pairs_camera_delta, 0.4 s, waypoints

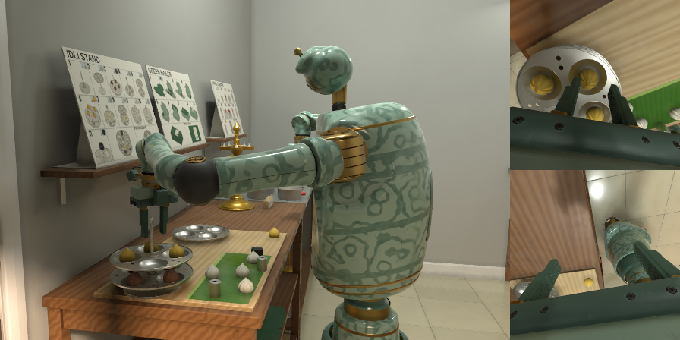R 182 20 1730, -4 100 -3, 99 4 -13, 110. L -261 156 1132, -4 98 18, 76 -8 64, 42. Base. Camera 448, 1 -99 -14

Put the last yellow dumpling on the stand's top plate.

R: position x=+0 y=+0 z=+0 | L: position x=+94 y=-10 z=+101 rotation rx=+5.1 ry=+10.6 rz=+5.2 | base forward=+0 left=+0 turn_left=+0.0
